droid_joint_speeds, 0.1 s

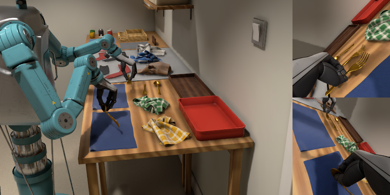R joints 27 22 -48 133 15 -102 38, 357 -73 64, -12 -4 -99, 93 35 -13, 0, tips 16 34 123, 22 46 124, 6 46 125. L joints 23 41 -16 111 34 -76 20, 507 300 63, 0 0 -100, -99 11 0, 2, tips 16 -38 124, 22 -54 125, 5 -55 125. Torso joints 298. Base. Camera 296 -1361 603, 17 92 -37, 98 -19 -3

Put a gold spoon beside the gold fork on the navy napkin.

[0.03, -0.26, 0.03, -0.21, -0.11, -0.38, 0.30, 1.00, 0.000, 0.000, 0.000, 0.000, 0.032, 0.014, 0.000, 0.000, 0.000, 0.00, 0.00, 0.00, 0.00, 0.00, 0.00, 0.00, 1.00, 0.000, 0.000, 0.000, 0.000, 0.000, 0.000, 0.000, 0.000, 0.000, 0.000, 0.000, 0.000, 0.00]
